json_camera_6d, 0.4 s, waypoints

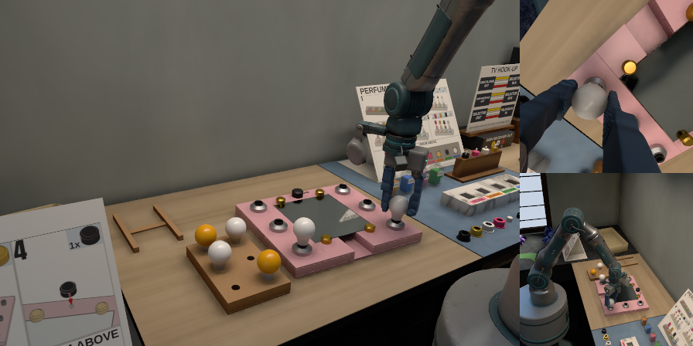R 299 75 969, -4 92 38, -86 -23 46, 42. Base. Camera 514, 4 -92 -39
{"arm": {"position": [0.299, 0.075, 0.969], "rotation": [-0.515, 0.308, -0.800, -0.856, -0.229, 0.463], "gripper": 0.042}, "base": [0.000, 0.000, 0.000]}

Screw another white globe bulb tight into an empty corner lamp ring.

{"arm": {"position": [0.317, 0.071, 0.979], "rotation": [-0.998, -0.019, -0.063, -0.051, -0.391, 0.919], "gripper": 0.034}, "base": [0.000, 0.000, 0.000]}
